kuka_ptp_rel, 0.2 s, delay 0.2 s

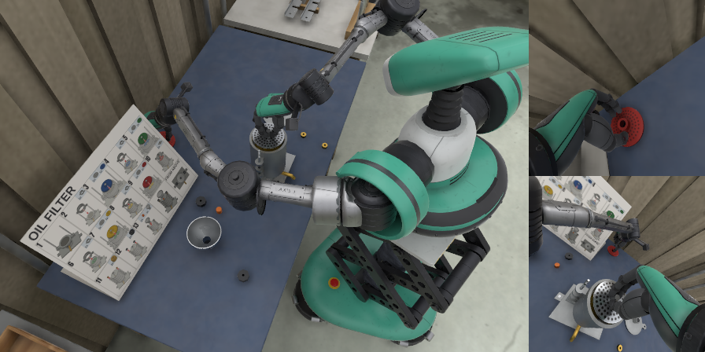R joints 122 1 -90 102 73 -79 82, 407 185 989, 0 1 -100, 92 39 1, 4, tips 15 37 124, 24 54 125, 6 59 125, -10 43 55, -22 42 51. L joints 87 36 -75 51 51 -59 45, 741 345 816, 0 0 -100, -92 -40 0, 37, tips 15 -20 124, 24 -73 125, 6 -73 126, -10 -40 66, -21 -39 60. Torso joints 183. Base. Camera -40 643 1810, 37 -37 -85, -71 -71 -1

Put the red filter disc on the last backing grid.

R: PTP_REL {A1 -0.96, A2 -0.18, A3 -1.03, A4 0.25, A5 -1.29, A6 0.60, A7 0.72}
R: GRIP(0.0)
L: PTP_REL {A1 -0.13, A2 0.05, A3 0.01, A4 -0.05, A5 0.01, A6 0.15, A7 -0.05}
L: GRIP(37.0)
